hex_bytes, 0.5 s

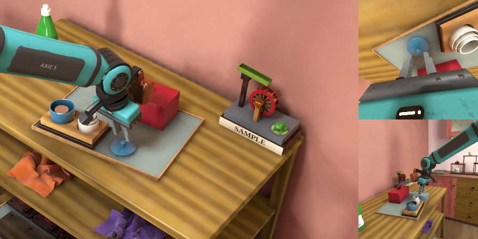R -52 968 1145, 17 96 22, -80 0 60, 29. Camera 1032, 6 62 78, 100 -9 0

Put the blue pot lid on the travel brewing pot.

83A8118E67FF7E6800BD3
